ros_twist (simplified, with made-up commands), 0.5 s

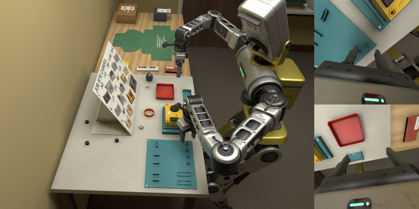R 363 -270 124, 1 0 -100, 1 -100 0, 110. L 325 161 48, 0 0 -100, -87 -50 0, 50. Base. Camera 476 947 942, 0 -75 -67, -100 -3 4

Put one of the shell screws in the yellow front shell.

right_twist: {linear: {x: 0.000, y: 0.000, z: 0.000}, angular: {x: 0.00, y: 0.00, z: 0.00}}
right_gripper: {position: 0.110}
left_twist: {linear: {x: 0.001, y: -0.001, z: -0.020}, angular: {x: 0.00, y: 0.00, z: 0.01}}
left_gripper: {position: 0.014}
cmd_vel: {linear: {x: 0.000, y: 0.000}, angular: {z: 0.000}}
